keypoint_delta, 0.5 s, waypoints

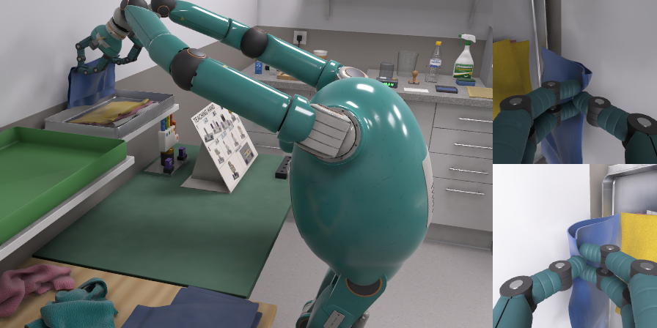R -398 285 1626, -69 69 21, 66 72 -20, 0, tips 0 2 140, 12 12 144, -12 10 146. L -445 288 1454, -68 70 21, -67 -71 20, 0, tips 0 7 141, 12 -3 145, -12 -2 145. Base. Camera 776, 1 36 93, 100 -3 0

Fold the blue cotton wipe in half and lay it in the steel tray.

R501525499504506499505505499t500515490i500485493m500480490 L502526499504505499504504498t500482490i500517490m500518490 B500500500
